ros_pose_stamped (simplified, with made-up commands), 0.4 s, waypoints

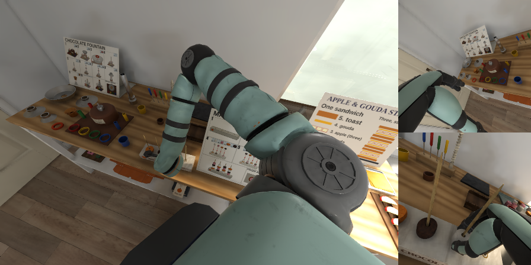R 401 -172 59, 30 13 -95, 42 -91 0, 17, tips 12 24 105, 18 53 106, 3 55 106. L 414 146 519, 0 0 -100, -100 0 0, 81, tips 13 10 103, 18 -89 104, 3 -90 105. Base. Head -39 47. Camera 108 -50 606, 46 -43 -78, -62 -78 7
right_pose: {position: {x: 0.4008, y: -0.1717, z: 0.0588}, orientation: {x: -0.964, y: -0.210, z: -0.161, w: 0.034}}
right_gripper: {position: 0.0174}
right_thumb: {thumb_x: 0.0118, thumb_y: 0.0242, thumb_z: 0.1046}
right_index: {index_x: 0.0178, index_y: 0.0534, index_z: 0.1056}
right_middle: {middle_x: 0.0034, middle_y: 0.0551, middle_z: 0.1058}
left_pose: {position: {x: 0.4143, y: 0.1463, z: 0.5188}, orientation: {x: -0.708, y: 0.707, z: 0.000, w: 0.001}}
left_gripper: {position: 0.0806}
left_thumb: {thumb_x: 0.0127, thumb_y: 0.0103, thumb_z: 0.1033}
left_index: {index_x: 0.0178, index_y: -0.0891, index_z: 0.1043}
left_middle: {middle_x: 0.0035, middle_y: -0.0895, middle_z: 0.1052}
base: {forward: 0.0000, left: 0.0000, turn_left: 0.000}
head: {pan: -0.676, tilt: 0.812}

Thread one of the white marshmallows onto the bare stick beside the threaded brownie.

right_pose: {position: {x: 0.4008, y: -0.1717, z: 0.0548}, orientation: {x: -0.963, y: -0.211, z: -0.165, w: 0.032}}
right_gripper: {position: 0.0030}
right_thumb: {thumb_x: 0.0127, thumb_y: 0.0305, thumb_z: 0.1029}
right_index: {index_x: 0.0176, index_y: 0.0498, index_z: 0.1047}
right_middle: {middle_x: 0.0036, middle_y: 0.0534, middle_z: 0.1055}
left_pose: {position: {x: 0.4141, y: 0.1461, z: 0.5189}, orientation: {x: -0.707, y: 0.707, z: 0.000, w: 0.000}}
base: {forward: -0.0004, left: -0.0005, turn_left: 0.000}
